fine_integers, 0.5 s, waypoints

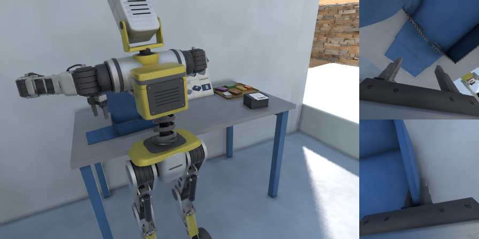R 403 -139 19, 35 -1 -94, -2 -100 1, 9. L 412 177 120, 0 0 -100, -88 -48 0, 80. Base. Camera -783 276 575, 82 -39 -42, -46 -88 -8
40328,-13918,1850,30840,-297,5503,915,41156,17709,12016,-27026,16008,-17,7952,0,0,0

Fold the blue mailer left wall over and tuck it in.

40538,-13915,943,30858,-245,5726,684,41640,26617,10266,-31066,4717,-45,34,-4,-10,-2
